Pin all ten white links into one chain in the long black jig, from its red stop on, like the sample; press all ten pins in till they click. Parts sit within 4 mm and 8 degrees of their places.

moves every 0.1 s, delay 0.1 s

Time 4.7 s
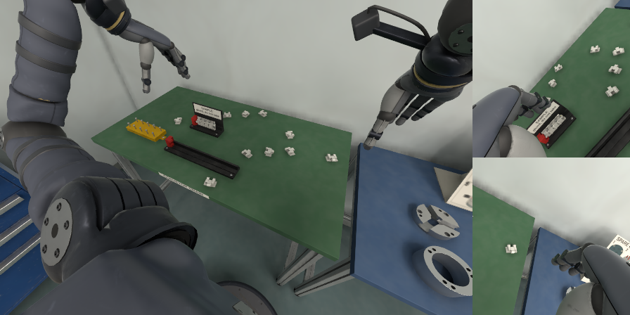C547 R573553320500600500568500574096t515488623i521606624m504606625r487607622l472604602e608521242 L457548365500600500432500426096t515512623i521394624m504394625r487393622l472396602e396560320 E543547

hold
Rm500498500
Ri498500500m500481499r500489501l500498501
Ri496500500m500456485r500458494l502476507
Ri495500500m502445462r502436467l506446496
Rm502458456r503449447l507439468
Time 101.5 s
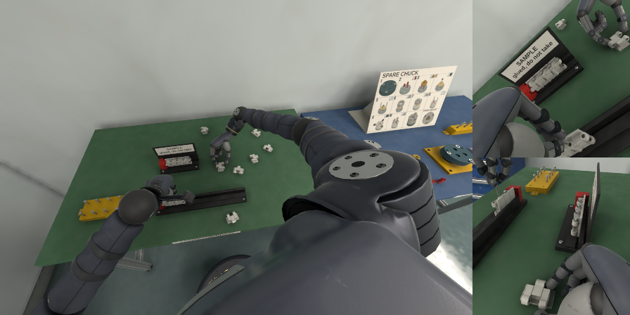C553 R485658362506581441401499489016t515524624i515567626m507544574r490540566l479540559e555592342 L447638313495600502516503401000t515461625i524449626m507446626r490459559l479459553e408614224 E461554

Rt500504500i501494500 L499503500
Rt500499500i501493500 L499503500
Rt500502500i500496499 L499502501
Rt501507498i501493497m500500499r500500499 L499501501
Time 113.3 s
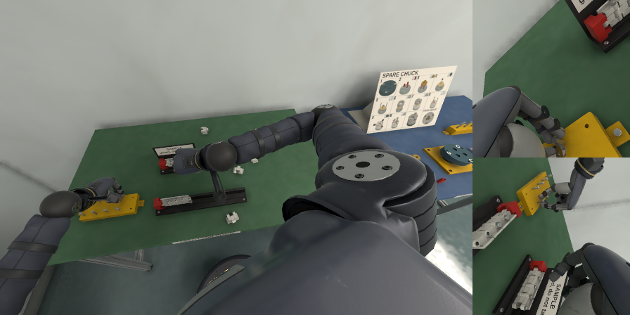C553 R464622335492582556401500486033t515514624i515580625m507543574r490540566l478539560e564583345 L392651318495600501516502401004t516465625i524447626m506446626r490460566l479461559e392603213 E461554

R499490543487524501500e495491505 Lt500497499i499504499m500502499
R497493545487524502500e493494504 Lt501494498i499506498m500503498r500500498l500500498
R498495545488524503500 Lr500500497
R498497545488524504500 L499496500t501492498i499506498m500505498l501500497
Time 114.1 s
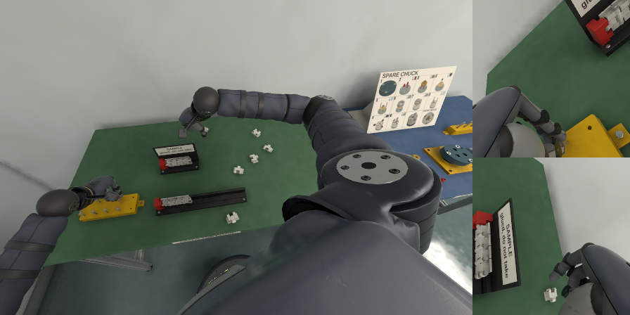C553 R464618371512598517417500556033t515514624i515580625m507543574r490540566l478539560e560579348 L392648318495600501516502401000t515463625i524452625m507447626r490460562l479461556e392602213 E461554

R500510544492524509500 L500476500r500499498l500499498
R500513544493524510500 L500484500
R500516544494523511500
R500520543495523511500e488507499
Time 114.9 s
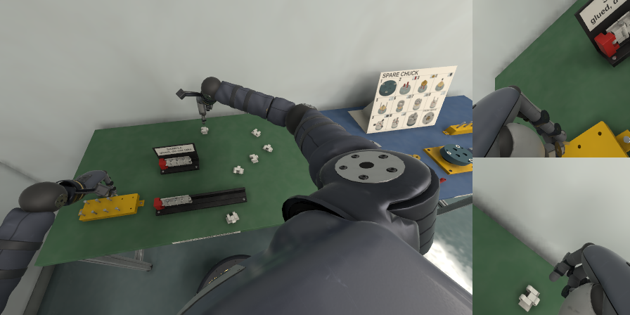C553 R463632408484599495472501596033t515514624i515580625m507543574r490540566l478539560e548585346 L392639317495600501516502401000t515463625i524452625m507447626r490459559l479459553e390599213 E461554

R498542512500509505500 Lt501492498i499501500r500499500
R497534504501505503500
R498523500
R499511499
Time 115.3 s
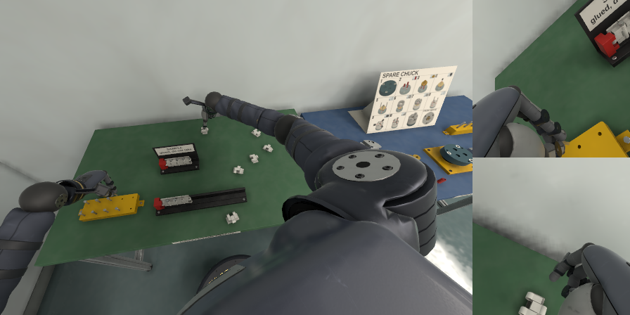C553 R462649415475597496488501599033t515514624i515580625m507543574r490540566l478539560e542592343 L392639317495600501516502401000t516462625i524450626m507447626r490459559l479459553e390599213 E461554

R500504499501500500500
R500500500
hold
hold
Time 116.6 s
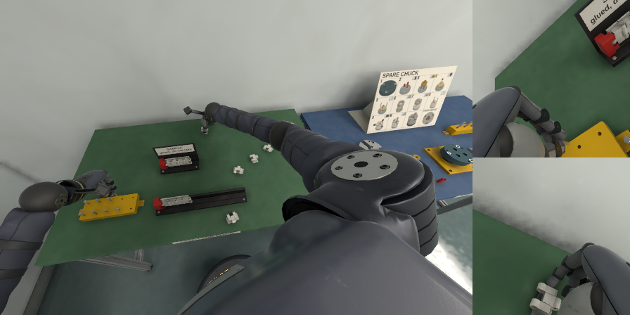C553 R461657414474597497489500599020t516522624i515570625m507543574r490540566l478539560e539595341 L392639317495600501516502401000t516462625i524450626m507447626r490459559l479459553e390599213 E461554

Rt500503500i500495500
Rt500504500i500497500
Rt500503500i501496499
Rt500507499i501492498m500500498r500500498l501501498
Rt500510498i501489497m500500497r500500497
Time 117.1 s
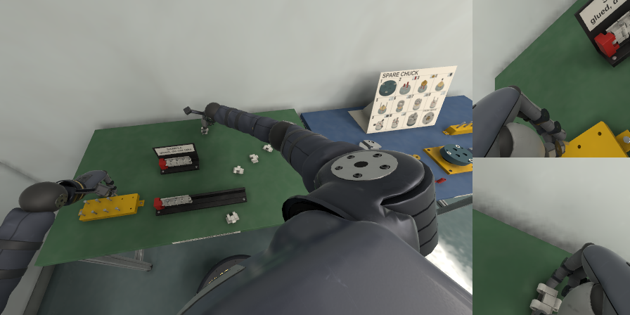C553 R461657414474597497489500599017t516523624i515568626m507543574r490540566l478539560e538595341 L392639317495600501516502401000t516462625i524450626m507447626r490459559l479459553e390599213 E461554

Rt500511497m500500497l501500497
R500496500t501512497i502488497m500500497r500500497l501500497
R500491500i502488497m500500497r500500497
R500483500m500500497l500500498 Lm499506497
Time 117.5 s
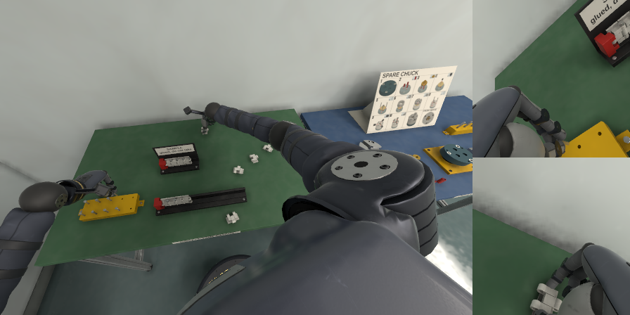C553 R461657414474597497489500599016t515524624i515566625m507544571r490540563l479539557e539595341 L392639317496600501516502401000t516462625i524450626m507447626r490459559l479459553e390599213 E461554

R500479500m500500497r500500497l500500498e507491506
R500485500
R501494500m500500497r500501497l500501498
hold
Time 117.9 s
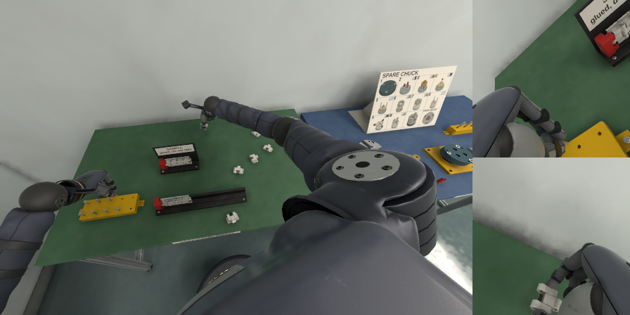C553 R461650414474597498489500599016t515524624i515566625m507544567r491540559l479539554e541592343 L392639317496600501516502401000t516462625i524450626m506448626r490459559l479459553e390599214 E461554

R500500500m500500497l500501498
R500499499500499500500m500501498r499501498
R500491496500497500500
R502485490500494500500
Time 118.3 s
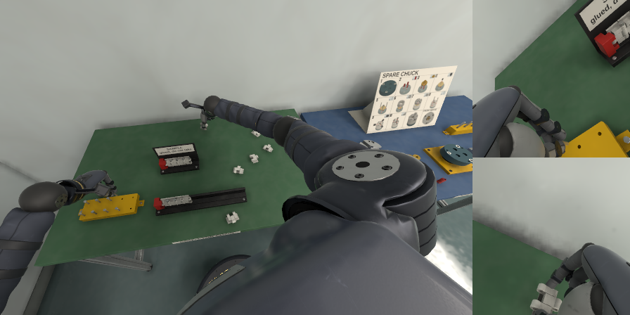C553 R461649414474597497488500599016t515524624i515566625m507544564r490541557l479541552e541592343 L392639317496600501516502401000t516462625i524450626m506448625r490459559l479459553e390599213 E461554

R505490475500487499500m500501499r500502499l500501499 Lt499492498i499504499
R507501460499480499500
R508506453499476499500
R508507452499476499500 Lt500493497i499504498m500504498
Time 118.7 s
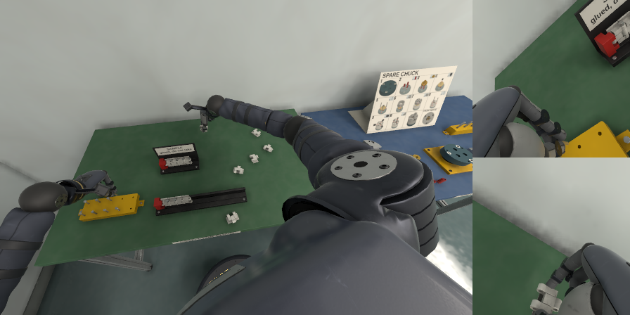C553 R463646403476597493471500596016t515524624i515566625m507545563r490543556l478542551e551592343 L392639317496600501516502401000t516462625i524451625m506448625r490459559l479459553e390599213 E461554

R507510455499478499500
R505514462499481499500e519497497
R503517477500488499500 Lt500493498i501497501
R501518492500494500500
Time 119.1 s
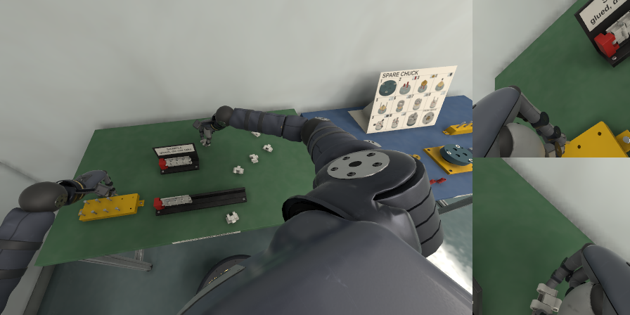C553 R466651385482597485442501581016t515524624i515566625m507545562r490543555l478542551e562591341 L392639317496600501516502401000t515462624i523456624m506447626r490459559l479459553e390599214 E461554

R500514498
R500509499
R501505500
hold
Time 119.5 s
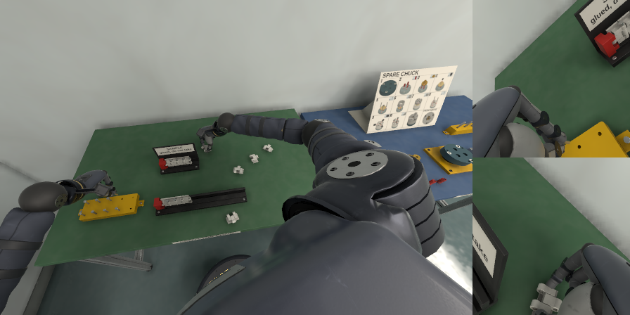C553 R466656382482597484438501578016t515524624i515566625m507545562r490543555l478542551e563593340 L392639317496600501516502401000t516462624i523454624m506447626r490459559l479459553e390599213 E461554

R500501500
hold
hold
R500499500t501509498i501491498
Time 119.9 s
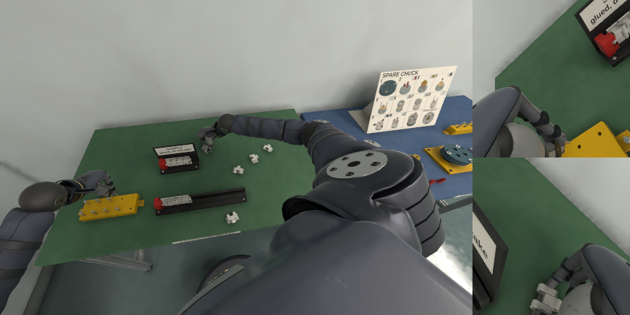C553 R466657382482597484438501578017t515524624i515566625m507545562r490543555l478542551e562593340 L392639317495600501516502401000t516462624i523454624m506447626r490459559l479459553e390599214 E461554

Rt500503500i500497500
Rt500499500i500501500
R500498500t500498500i500502500 Lm500506497
R501494501t500497500i500503500
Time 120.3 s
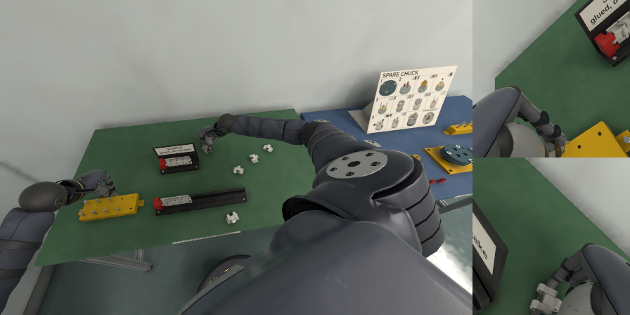C553 R466657382482597484438501578019t515523624i515568626m507545562r490543555l478542551e562593340 L392639317495600501516502401000t516462624i523454624m506447626r490459559l479459553e390599213 E461554

R501490501500501500500t500496500i500504500
R502487500499505501500t500494500i500508500m500499505r500498504l500498504
R502488499498510502500t500496500m500498507l500499503
R503492497498518504500m500499508r500498507l501498506
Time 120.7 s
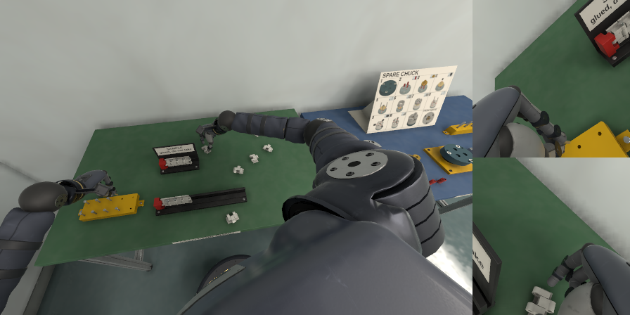C553 R467652382481597484442501581026t515518624i515574626m507545565r490542558l478540553e564592340 L392639317496600501516502401000t516462625i523454624m507447626r490459559l479459553e390599213 E461554

R503496495498525505500m499500506r500500504
R504499493498528506500m499500505r500500503l500500503
R504499493498529507500r500500502l500500502
R504500493499529507500r500500502l500500502
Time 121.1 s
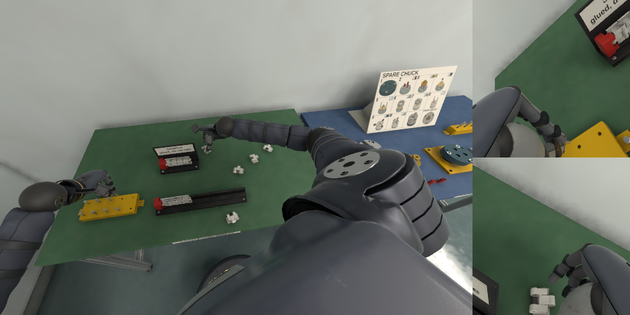C553 R468651381468594491475501597029t515517624i515577626m506544573r490541563l478540557e566596336 L392639317496600501516502401000t516462625i523454624m507447626r490459559l479459553e390599213 E461554

R503500494500529507500r500500502e494518486
R503500493501529507500e490519486
R503500493502529507500r500499501e486521485 L500500500
R503501492502529506500r500499501e482522484
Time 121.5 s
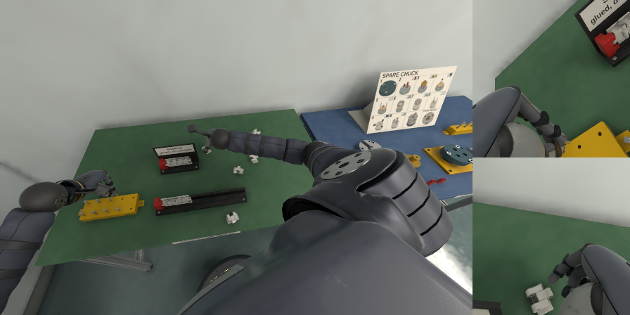C553 R469650378458590507517500598029t515517624i515577626m506543574r490541565l478539559e564605330 L392639317495600501516502401000t516462625i523454624m507447626r490459559l479459553e390599213 E461554

R502500492503530506500e478521484
R501500491503530506500
R501501492504529505500
R501502493504526504500
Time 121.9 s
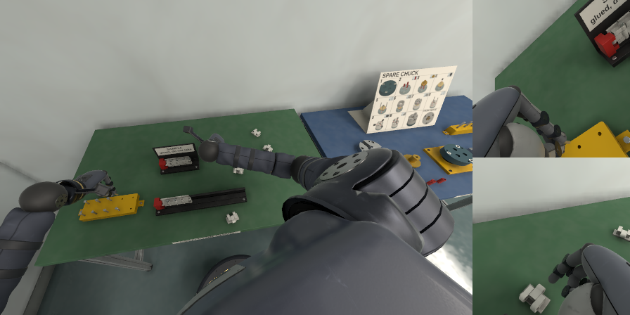C553 R470650376457585530558500582029t515517624i515577626m506543574r490540566l478539559e556614323 L392639317495600501516502401000t516462625i523454624m507447626r490459559l479459553e390599214 E461554

R500503495504523504500
R498506498503517502500
R497509501502510501500
R498506501501505500500
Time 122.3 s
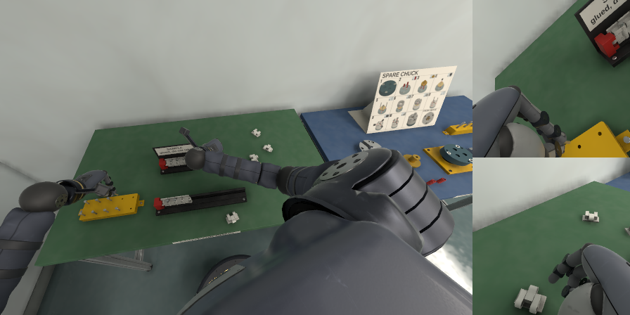C553 R470652375465581546579499561029t515517624i515577626m506543574r490540566l478539559e545619317 L392639318495600501516502401000t516462625i523454624m507447626r490459559l479459553e390599214 E461554

hold
R500500500500500500500
Lt501493498
R500501500t500504500i500495500
R498504501t500505500i500494500
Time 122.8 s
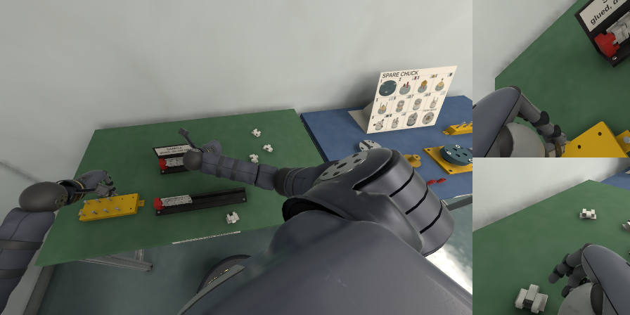C553 R470653376466581548581499559029t515517624i515577626m506543574r490540566l478539559e542620316 L392639318495600501516502401000t516462625i523454624m507447626r490459559l479459553e390599214 E461554

R497508503500501500500i500494500e496499502
R496509504t500504500i500494500
R496510505t500504500i500494500
R496507505i500494500
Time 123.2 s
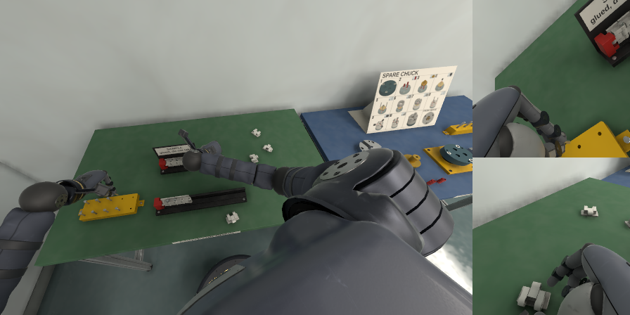C553 R469656377467581548581499558021t515521624i515571626m506543574r490540566l478539559e541620316 L392639317496600501516502401000t516462625i524454624m507447626r490459559l479459553e390599214 E461554

R498504503t500504500i500494500
Rt500504500i500494500
R500501500t499504500i500493500
Rt499500500i500496499
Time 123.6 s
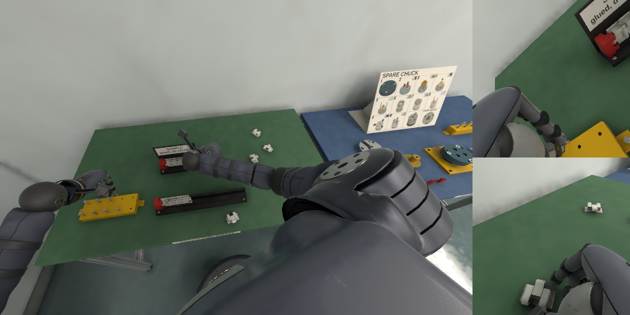C553 R468658378467581548581499558013t515526624i515564626m506543574r490540566l478539559e540620316 L392639317495600501516502401000t516462625i524454624m507447626r490459559l479459553e390599214 E461554

Rt500504499i501494498
Rt501510498i501491497m500500497r500500497l501500498
Rt501514497i501489497
Rt501511497i501491497r500500497l501500497
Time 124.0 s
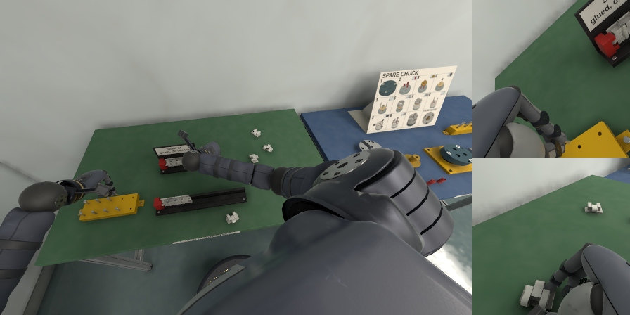C553 R468658378467581548581499558012t515525624i516561626m506544574r490540565l479539559e539620316 L392639317495600501516502401000t516462625i524454624m507447626r490459559l479459553e390599214 E461554

R500500500t501509498i501492498m500500497r500500497
R500496500t501507498i501493497m500500497r500500497l500500498
R500491500t501505499i501495498m500500497r500500497l500500498
R501483501t500505499m500500497r500501498
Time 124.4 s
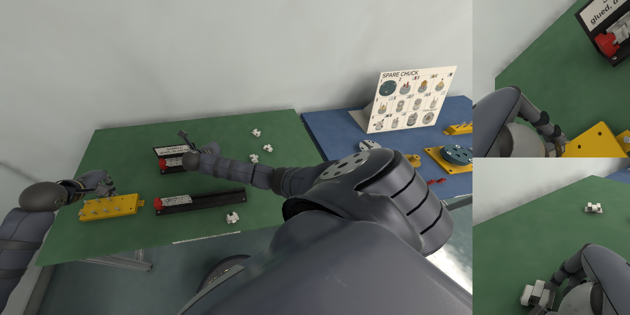C553 R468657378467581548581499558012t515526624i515562626m506544570r490540561l479539556e539620316 L392639317495600501516502401000t516462625i524454624m507447626r490459559l479459553e390599214 E461554

R501479500i501495499l500501499
R500485500r499502499
hold
hold
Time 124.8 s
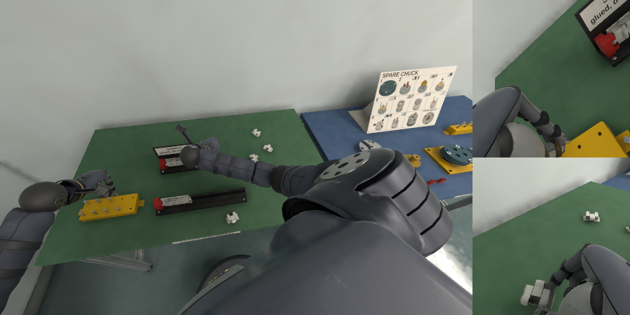C553 R468651378466581548581499558012t515526624i516562626m506544567r490541559l479540554e540619318 L392639318496600501516502401000t516462625i524454624m507447626r490459559l479459553e390599214 E461554

hold
R501491498500497498500
R502483494500492495500e510494509
R506482484500486491500
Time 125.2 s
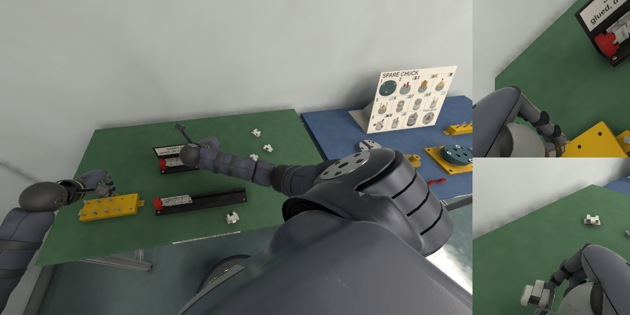C553 R468648378467582547579497561012t515526624i516562626m506544567r490542559l478540554e540619318 L392639317496600501516502401000t516462625i524454624m507447626r490459559l479459553e390599213 E461554

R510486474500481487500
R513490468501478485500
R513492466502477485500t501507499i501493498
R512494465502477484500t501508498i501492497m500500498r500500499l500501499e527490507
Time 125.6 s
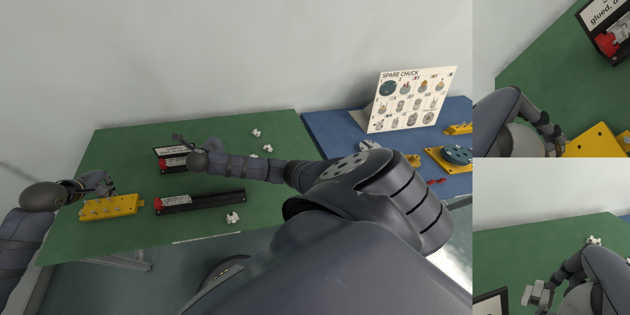C553 R473643366471587539557483580012t515526624i516562626m506544567r490542559l478540554e550616321 L392639317496600501516502401000t516462625i524454624m507447626r490459559l479459553e390599214 E461554

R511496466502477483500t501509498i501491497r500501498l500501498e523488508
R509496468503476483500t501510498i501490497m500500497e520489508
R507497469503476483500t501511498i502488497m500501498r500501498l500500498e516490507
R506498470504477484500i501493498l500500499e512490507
